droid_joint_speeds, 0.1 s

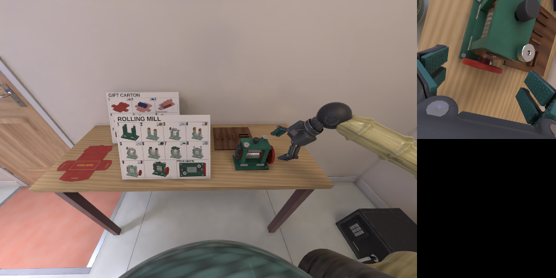R joints 120 101 74 134 98 75 -47, 512 -435 921, 37 31 -87, 93 -20 32, 112. Torso joints 502. Camera 132 -20 1360, 74 -17 -65, -23 -97 0

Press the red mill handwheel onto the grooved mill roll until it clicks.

[0.23, -0.02, 0.25, -0.09, 0.30, 0.38, 0.02, 0.00, -0.001]
